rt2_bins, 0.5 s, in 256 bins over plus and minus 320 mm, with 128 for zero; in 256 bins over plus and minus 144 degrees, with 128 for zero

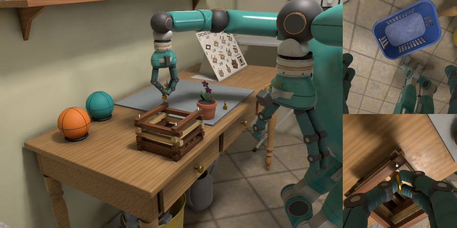R 592 -75 173, 0 -2 -100, -91 -43 1, 0, tips 0 -6 144, 12 6 146, -12 6 146. L 310 424 219, 0 0 -100, 56 -83 0, 126, tips 0 75 145, 12 -74 147, -12 -74 147. Base. Camera 477 954 514, 9 -92 -39, -100 -7 -5

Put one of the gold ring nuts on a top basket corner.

0 128 129 126 128 128 128 255 128 128 128 128 128 128 128 128 128 128 128 128 128 128 128 0 128 128 128 128 128 128 128 128 128 128 128 128
